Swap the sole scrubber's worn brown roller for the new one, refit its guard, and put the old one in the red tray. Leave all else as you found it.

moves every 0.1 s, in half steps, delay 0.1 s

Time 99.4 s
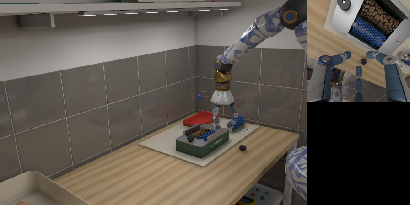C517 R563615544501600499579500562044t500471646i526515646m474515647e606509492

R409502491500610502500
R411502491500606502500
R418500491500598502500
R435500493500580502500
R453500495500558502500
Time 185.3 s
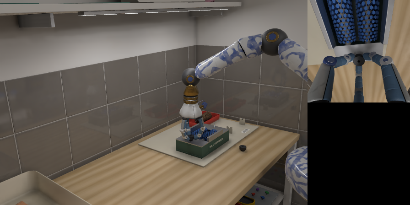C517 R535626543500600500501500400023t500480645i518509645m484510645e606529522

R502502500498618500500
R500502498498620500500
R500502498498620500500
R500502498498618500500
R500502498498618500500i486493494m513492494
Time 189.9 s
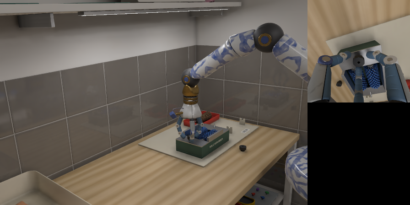C517 R535627542500600501485499599044t500470647i526515646m475515646e594524503

R502500501500382498500
R500500502500382500500
R500500500502382500500
R500500500502380500500
R500500500501380498500
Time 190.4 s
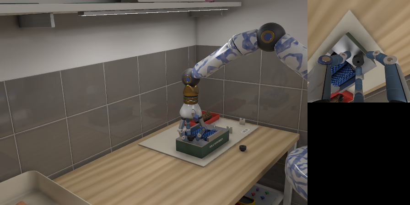C517 R535627543500600500405500531044t500470647i526515646m475515646e599525510

R502498500500382498500
R502498500500380500500
R500500500500380500500
R500500500502382500500
R500500500502382500500
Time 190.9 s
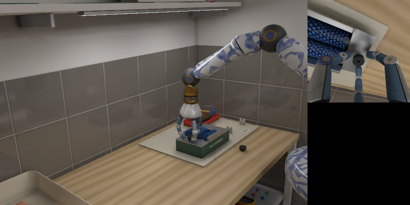C517 R535627542500600500439500421044t500470647i526515646m475515646e604527518

R502500500502380500500
R500500500502380500500
R500500500500380500500
R500500500500380498500
R500500500502382500500
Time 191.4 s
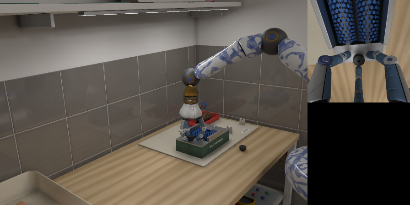C517 R535627542500600500534500406044t500470647i526515646m475515646e607530524

R502500500502380500500
R500498500500388500500
R500500500500430500500
hold
R502500500500496500500
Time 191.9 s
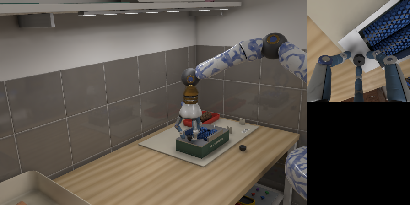C517 R535626543500600500597500474044t500470647i526515646m475515646e610535529

hold
R500500500
hold
hold
R500500500500502500500t500506500i496497500m504498501
Rt500511500i491494500m509495501
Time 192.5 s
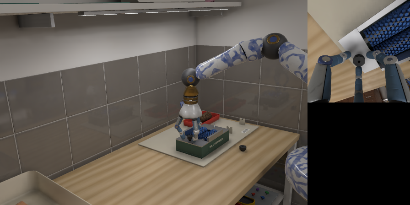C517 R535627542500600500597500476042t500471647i525515646m475514646e610535529

R500498500500504500500t500512500i490494500m510494500
R500498500500506500500t500503499i497498499m504498499
R500500500500510500500t500506497i493496496m507496496
R500500500500522500500t500510495i487493493m511494494
R500498500500558500500t500511495i486493493m512493494
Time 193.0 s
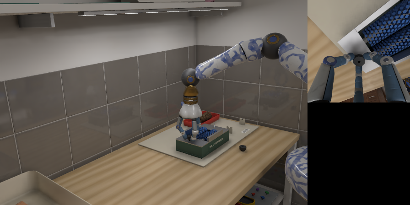C517 R535627543500600500594500466025t500480646i519510646m483510646e609534528

R500498500500596502500t500508497i489495496m508494496
R500498498500616502500i489495495m509494495
R501498498498620500500t500509496i487494494m510493495
R500498498498620500500t500511495i485493493m512492494e489488482
R500498498498618500500t500512495
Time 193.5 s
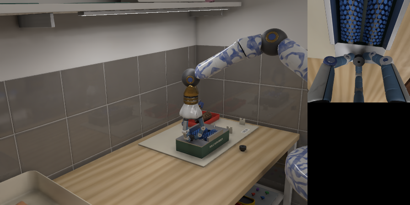C517 R535627543500600500531500405024t500480646i518509646m484510645e607530524

R500498498498618500500i484494493
R500498498498620500500m512492493
R500498498500620500500
R500498498500620500500
R500498498498620500500
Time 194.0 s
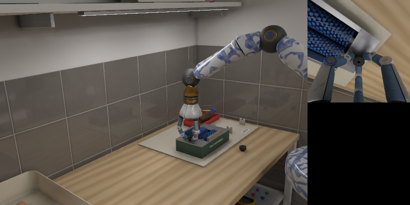C517 R535627543500600501422501438024t500480646i518509646m483509646e602527516

R498498499499622502500
R498498499499622502500
R498498499498620500500
R498498499498618500500
R498498499500618500500
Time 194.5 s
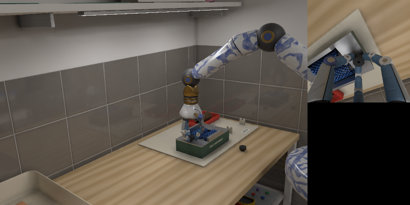C517 R535627543500600500410500543024t500480646i517509646m482509646e598525509

R498498499500620502500
R498498500500620502500
R500498500499620502500
R500498500499620502500
R500498500498620500500i487493493m515493493
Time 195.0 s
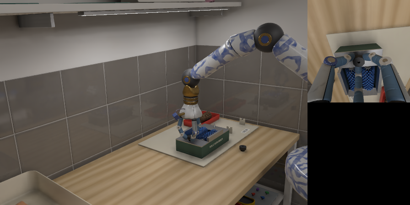C517 R535627542500600500500500600023t500481646i516510646m482509646e594524502

R500498500500618500500
R500498500500620500500
R500498500500620502500
R500498500500620502500
R500498500500618500500
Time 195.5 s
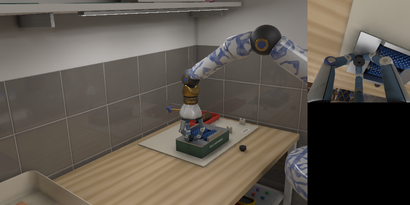C517 R535627543500600500584500554023t500481646i517510646m483510646e590525496

R500498498498618500500
R500498498499618502500
R500498500500620502500i485492492m512490493
R500498498500614500500
R500498498500570500500
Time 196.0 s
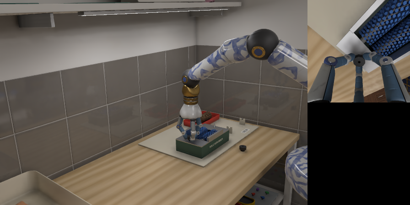C517 R535627543500600500586501448023t500481646i518510646m483510646e585528489

R500498498500524500500
Ri484494492
hold
Rt500508496i488495494m509493495
Rt500503499i496498499m503498499
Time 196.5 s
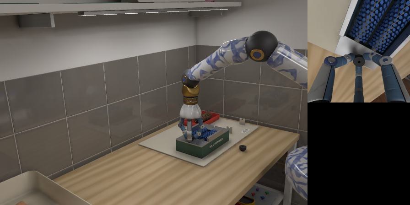C517 R535627543500600501573500432024t500481646i518510646m483510646e584529487

R500498498500496500500t500499500i501500500m500501500
R500498498500494500500t500499500i501500500m499501500
R500498498500492500500t500498500i501501500m498501500
R500500500500490500500t500498500i501501500m498501500
R502500500500480500500t500494499i504503499m495503500
R502500500500442500500t500493500i506504499m493503500
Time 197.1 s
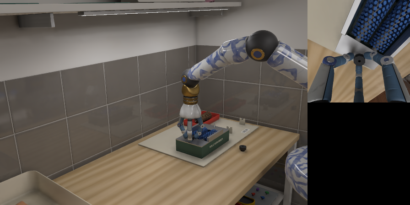C517 R535627542500600501578500437030t500477647i521511647m481512646e584529487

R500500500500402498500t500494500i505503500
R500500502501384498500i502502501
R500498502502382500500
R502498500500382500500t500499500
R500498500500380500500m499501501
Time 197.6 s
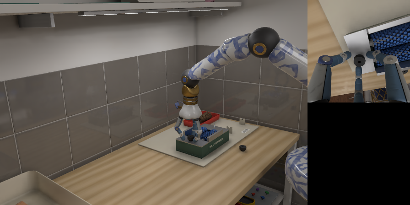C517 R535627542500600501599500514043t500471646i526515647m475514646e587527492

R500500500500380500500
R500500500501382498500
R500500500502380500500
R500500500500382500500
R502498500500382498500
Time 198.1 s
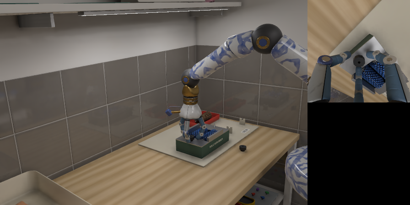C517 R535627542500600501520500598044t500470646i526515647m474515647e593524501

R500498500501380498500
R500500500500380500500
R500500500500380500500
R500500500502382500500
R500500500502382500500
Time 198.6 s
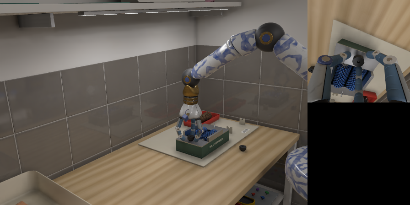C517 R535627542500600500421499561044t500470646i526515647m474515647e597524508

R502500500500382498500
R502500500500382498500
R500500500502380500500
R500500500502382500500
R500500500502380500500
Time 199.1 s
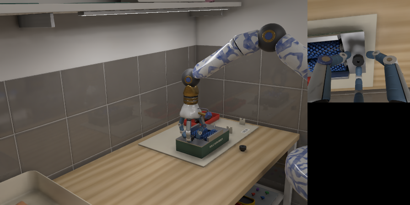C517 R535627542500600500410500457044t500470646i526515647m474515647e602526515

R500500500500380498500
R500500500500380498500
R500500500502382500500
R500500500502380501500
R500498500500382500500
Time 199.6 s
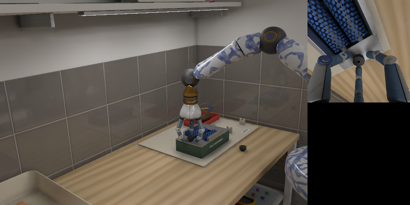C517 R535627542500600500489500401044t500470646i526515647m474515647e605529520

R502500500500382498500
R502500500502382500500
R500500500502382500500
R500500500500390500500
R500500500500430500500
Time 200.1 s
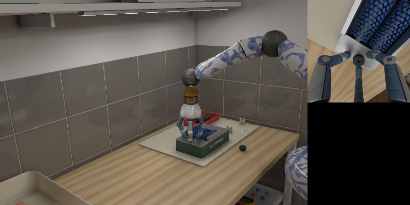C517 R535627542500600500584500446044t500470646i526515647m474515647e608533527

hold
R500500500500496500500
hold
hold
R500498500500502500500t500502501i497498500m503498500
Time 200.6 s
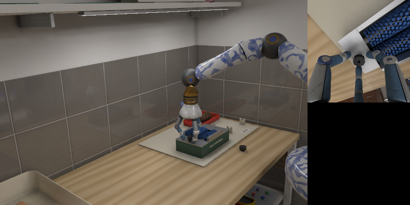C517 R535627543500600500597500475044t500470646i526515647m474515647e609534529

R500498500500504500500t500508501i492495500m508495500
R500500500500504500500t500512500i489494500m511493500
R500500500500506500500t500503499i496498499m504498499
R500500498500510500500t500508497i490495496m510495496
R500500498500520502500t500510495i486492492m514492492
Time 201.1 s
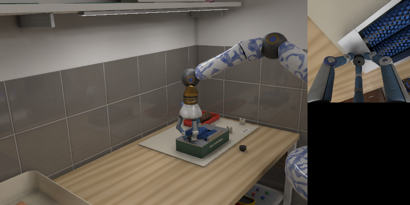C517 R535627543500600500596500472027t500479647i519511647m481511647e609534528

R500498500500558502500t500513495i483490491m517490491
R500498500498598500500i483491491
R500498500498616500500
R500498500498620500500
R500498500500618500500
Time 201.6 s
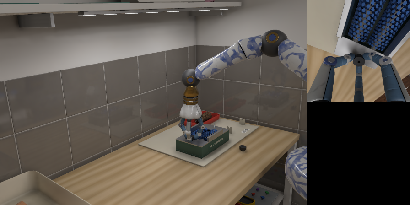C517 R535627542500600500560500420024t500481646i518509646m483510646e607531525

R500498500500620500500i483492491
R500498500498622500500
R500498498498622500500
R500498498498620500500
R500498498498618500500
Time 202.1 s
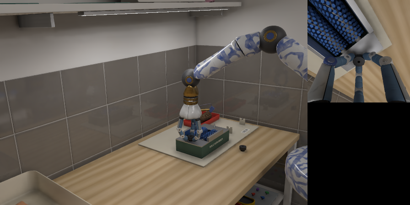C517 R535627543500600500454500411023t500480646i518509646m483510646e603527518

R500498498498618500500
R500498498500618500500
R500498498500618500500
R500498498499618502500
R500498498499620502500
